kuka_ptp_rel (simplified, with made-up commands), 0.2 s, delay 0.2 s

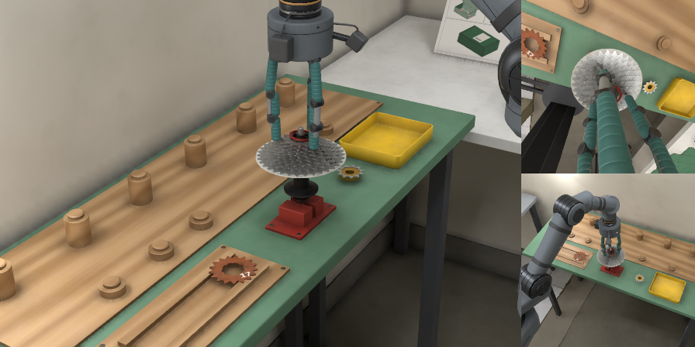R joints 24 -9 44 84 -16 61 -96, 620 -177 159, 0 1 -100, 90 -44 0, 63. Torso joints 865. Base. Camera -37 899 775, 50 -72 -48, -83 -55 -3

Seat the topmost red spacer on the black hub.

PTP_REL {A1 0.00, A2 0.00, A3 -0.33, A4 -0.14, A5 -0.18, A6 0.57, A7 -0.18}
GRIP(52.8)
